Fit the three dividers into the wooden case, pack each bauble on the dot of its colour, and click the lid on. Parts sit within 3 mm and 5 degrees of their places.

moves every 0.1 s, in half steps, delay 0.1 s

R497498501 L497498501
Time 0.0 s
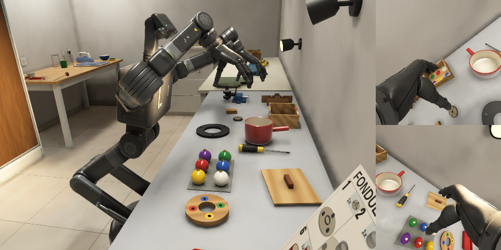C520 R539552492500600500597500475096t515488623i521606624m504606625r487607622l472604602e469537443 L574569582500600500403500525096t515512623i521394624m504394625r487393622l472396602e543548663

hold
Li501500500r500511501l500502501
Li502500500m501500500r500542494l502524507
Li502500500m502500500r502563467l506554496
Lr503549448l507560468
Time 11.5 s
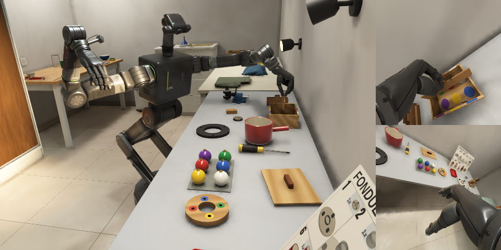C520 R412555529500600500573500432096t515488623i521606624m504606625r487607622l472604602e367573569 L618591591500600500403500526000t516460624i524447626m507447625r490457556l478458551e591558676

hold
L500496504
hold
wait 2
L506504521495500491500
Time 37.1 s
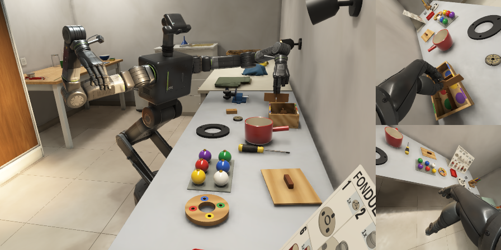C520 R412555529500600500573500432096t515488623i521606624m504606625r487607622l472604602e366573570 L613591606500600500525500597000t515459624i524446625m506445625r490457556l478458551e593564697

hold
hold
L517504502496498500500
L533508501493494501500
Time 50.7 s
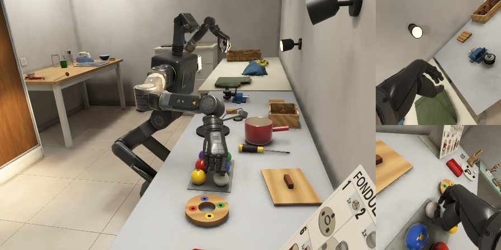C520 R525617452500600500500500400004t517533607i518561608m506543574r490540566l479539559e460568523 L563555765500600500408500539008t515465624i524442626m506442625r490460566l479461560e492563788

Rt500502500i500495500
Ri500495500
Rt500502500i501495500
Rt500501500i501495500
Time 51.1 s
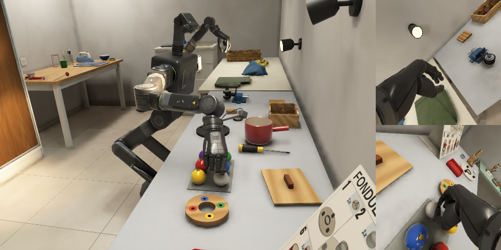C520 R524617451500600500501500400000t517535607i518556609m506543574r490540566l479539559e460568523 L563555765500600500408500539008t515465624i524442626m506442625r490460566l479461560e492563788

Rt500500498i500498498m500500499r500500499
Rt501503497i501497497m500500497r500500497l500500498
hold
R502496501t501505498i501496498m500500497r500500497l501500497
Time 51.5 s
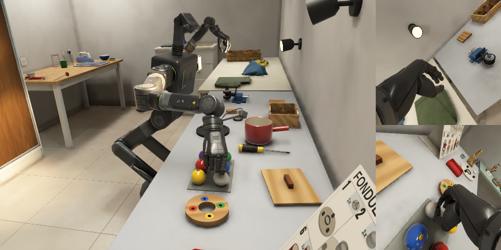C520 R524617451500600500500500400000t518534606i519555608m506544572r490540564l479539558e460568523 L563555765500600500408500539008t515465624i524442626m506442625r490460566l479461560e492563788

R502490501m500500497r500500497
R500482500m500500497r500500497l501501498
R500476500t500504498m500500497r500500497l500500498
R500468500t500503499i500497499m500500497r500501498l500500498
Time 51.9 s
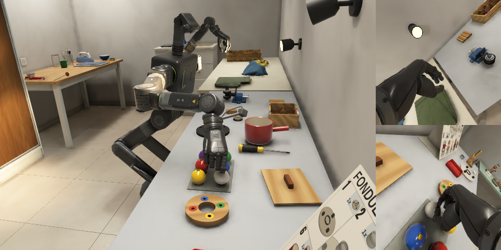C520 R524615452500600500500500400000t518534606i519555608m506544569r491540561l479540555e460568523 L563555765500600500408500539008t515465624i524442626m506442625r490460566l479461560e492563788

R502456501l500501499
R503438504m500501500r499502500
R505418504m500500501
R516412521500498500500l500500501
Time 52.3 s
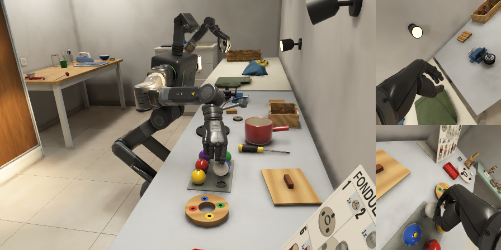C520 R525603452501600500500500400000t518534606i519555608m507544567r490542560l479541554e461566523 L563555765500600500408500539008t515465624i524442626m506442625r490460566l479461560e492563788

R535420546500494500500e514474498
R556442572499492502500
R567470586499490502500
R571492592502490501500
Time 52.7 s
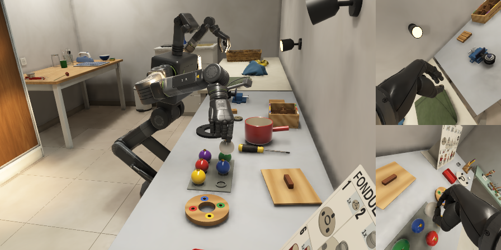C520 R532592461500600499504499400000t518534606i519555608m507544567r490542560l478541555e462562523 L563555765500600500408500539008t515465624i524442626m506442625r490460566l479461560e492563788

R574500594502490501500
R573500593502490501500
R574500594500488500500
R573498593500488500500m500500501e543494503
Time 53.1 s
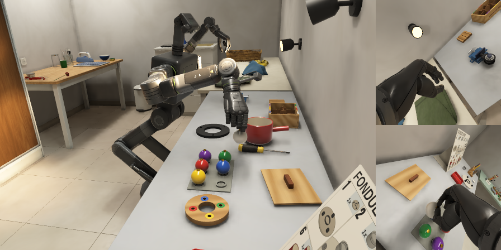C520 R548592482500600500512500401000t518534606i519555608m507544567r490542560l478541555e470563523 L564555765500600500408500539008t515465624i524442626m506442625r490460566l479461560e492563788

R572498595500490500500e547492505
R572498595502490501500e556492507
R572500595502490501500e562496510
R573500593502488501500e563496513
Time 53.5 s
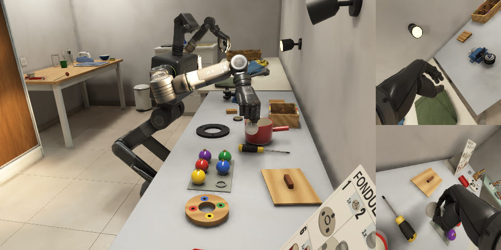C520 R560591498500600500518500402000t518534606i519555608m507544568r490542560l478541555e477562524 L564555765500600500408500539008t515465624i524442626m506442625r490460566l479461560e492563788

R573500593501488498500e565496516
R573500593501488498500e568496520
R573498593501490498500e573496524
R572500595502490501500e579496530
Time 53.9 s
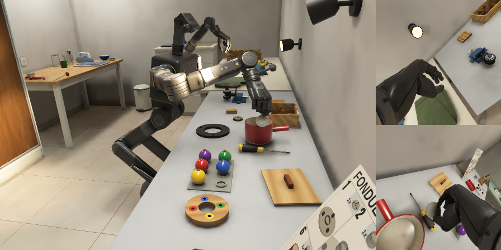C520 R576592519500600500527500404000t518534606i519555608m507544568r490542560l478541555e493561528 L564555765500600500408500539008t515465624i524442626m506442625r490460566l479461560e492563788

R573498593500490500500e575494534
R573498593500488500500
R572498595500488500500
R570500594500490500500
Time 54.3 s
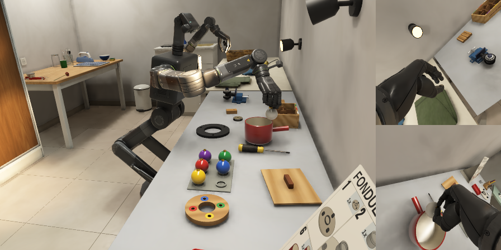C520 R589591535500600500533500405000t518534606i519555608m507544568r490542560l478541555e505560533 L564555765500600500408500539008t515465624i524442626m506442625r490460566l479461560e492563788

R571500592501490498500
R571498592501490498500e573490560
R571498592500488500500e572488566
R572498595500488500500e571488574
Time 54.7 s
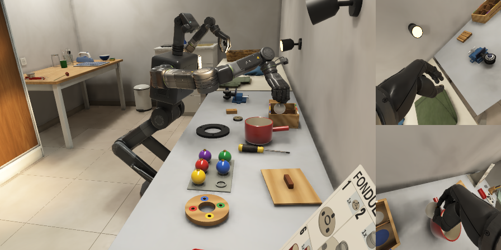C520 R604591556500600500540500408000t518534606i519555608m507544568r490542560l478541555e523558547 L564555765500600500408500539008t515465624i524442626m506442625r490460566l479461560e492563788

R571498592500490500500e565492581
R569498591501490498500e562492583
R565498587501490498500e556494585
R553508570501492498500e543500572
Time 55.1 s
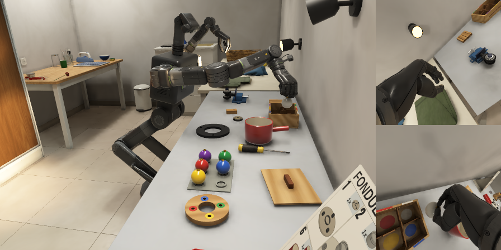C520 R617592572499600500546501411000t518534606i519555608m507544568r490542560l478541555e533557559 L564555765500600500408500539008t515465624i524442626m506442625r490460566l479461560e492563788

R535522546499494497500
R516530521
R505520507
R500504500
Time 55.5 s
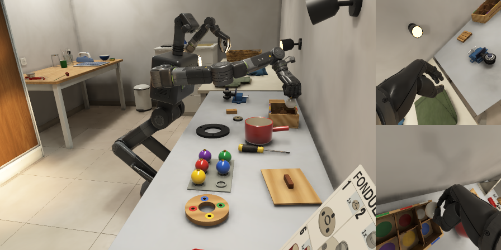C520 R624596580500600500549500413000t518534606i519555608m507544568r490542560l478541555e539559570 L564555765500600500408500539008t515465624i524442626m506442625r490460566l479461560e492563788

hold
hold
hold
R496498498
R495498497
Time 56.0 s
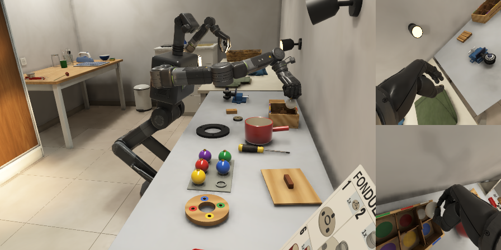C520 R624596580500600500549500413000t518534606i519555608m507544568r490542560l478541555e539559570 L564555765500600500408500539008t515465624i524442626m506442625r490460566l479461560e492563788

hold
hold
hold
R498514499502500496500
R499528497503498495500
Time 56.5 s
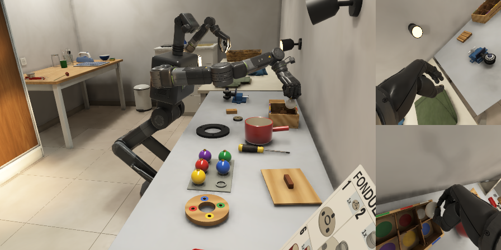C520 R623596580500600500549500413000t518534606i519555608m507544568r490542560l478541555e539559569 L564555765500600500408500539008t515465624i524442626m506442625r490460566l479461560e492563788

R497534496503498495500
R499530497
R498542499
R498556499
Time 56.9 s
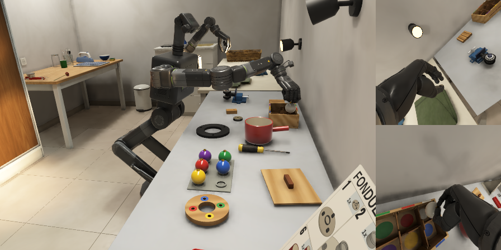C520 R623602580503600501549500413000t518534606i519555608m507544568r490542560l478541555e538563567 L564555765500600500408500539008t515465624i524442626m506442625r490460566l479461560e492563788

R498560499
R498552499
R498536499e499512502
R498522499
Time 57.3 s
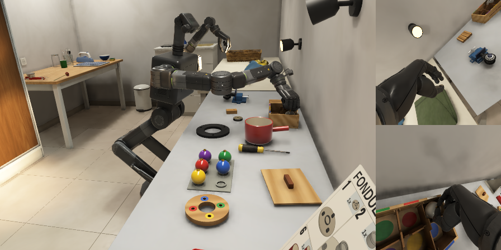C520 R623613580503600501549500413000t518534606i519555608m507544568r490542560l478541555e537569566 L564555765500600500408500539008t515465624i524442626m506442625r490460566l479461560e492563788

R498510499
R498508499
hold
hold
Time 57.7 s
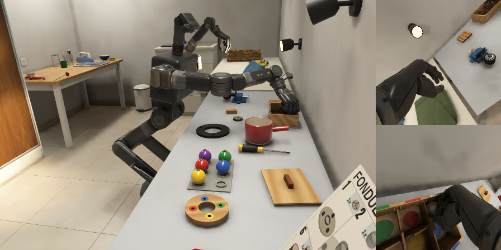C520 R623616580503600501549500413000t518534606i519555608m507544568r490542560l478541555e537570567 L564555765500600500408500539008t515465624i524442626m506442625r490460566l479461560e492563788

hold
Rt500502499
Rt500501500i500499500
Rt500499500i500501500
Rt500498500i500502500
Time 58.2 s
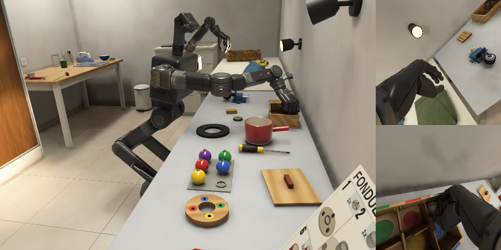C520 R623617580503600501549499413000t518534607i519555609m507544568r490542560l478541555e537570567 L564555765500600500408500539008t515465624i524442626m506442625r490460566l479461560e492563788

hold
hold
R498496499
R498494499t500499500
R497488501t500498500
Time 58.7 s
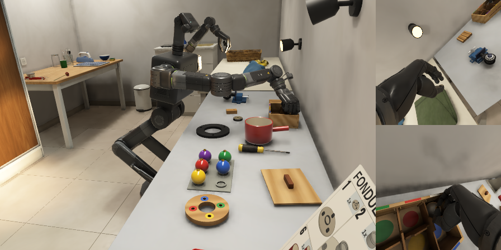C520 R623616580503600501549500413002t518533606i519557609m507544568r490542560l478541555e537570567 L564555765500600500408500539008t515465624i524442626m506442625r490460566l479461560e492563788

R497478501t500501500i499502500m500500502r500500502l500500501
R498466499t500502500m500500504r500498503l500499503
R496456498t500503500i500502499m500499503r500498503l501498503
R495448493500498500500m500500502r500499503l501499503
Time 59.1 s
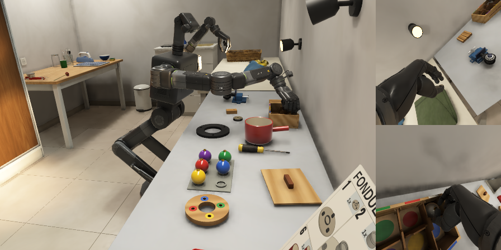C520 R623613580503600501549499413003t518533606i518559609m507543570r490541562l478540556e537568567 L564555765500600500408500539008t515465624i524442626m506442625r490460566l479461560e492563788

R484446479500488500500m500500502
R471450459499476502500r500500502
R461466443499466502500m500500502l500500501
R456482434499460502500e438494417
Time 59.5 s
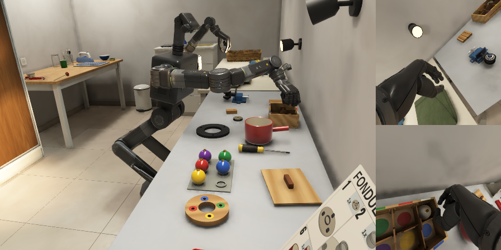C520 R621603577503600501556499417001t518535606i518559608m507543573r490540565l479539559e534564561 L564555765500600500408500539008t515465624i524442626m506442625r490460566l479461560e492563788

R455498433499460502500e433500418
R453500433499460502500
R452498434499460502500
R449496435499458502500
